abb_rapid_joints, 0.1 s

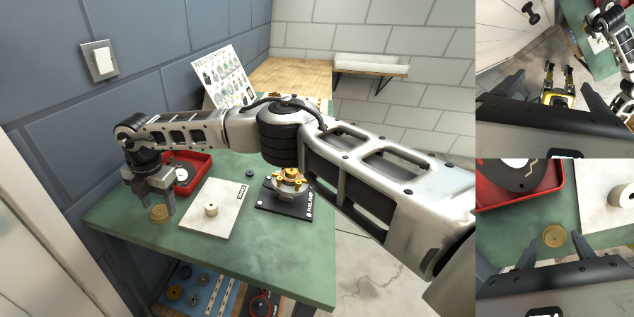R joints 86 4 -99 54 -88 80 95, 543 -20 40, 0 0 -100, -70 -72 0, 63. L joints 156 22 -124 77 -33 104 -136, 380 136 457, 0 0 -100, 0 -100 0, 110. Torso joints 431. Base. Head -25 36. Camera 119 -37 460, 73 -34 -59, -42 -91 0
T_ROB_R: MoveAbsJ [85.8,4.2,-99.5,54.4,-87.6,79.9,94.5], vmax, fine, tool0;
T_ROB_R: g_MoveTo 63.3;
T_ROB_L: MoveAbsJ [156.4,21.9,-124.0,77.2,-32.7,104.1,-136.4], vmax, fine, tool0;
T_ROB_L: g_MoveTo 110.0;
Set_torso [431.2];
Set_base [0.0,0.0,0.0];
Set_head [-25.0,36.0];

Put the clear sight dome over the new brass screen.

T_ROB_R: MoveAbsJ [84.4,3.5,-100.0,53.0,-88.2,78.6,94.1], vmax, fine, tool0;
Set_base [-0.1,0.0,0.0];
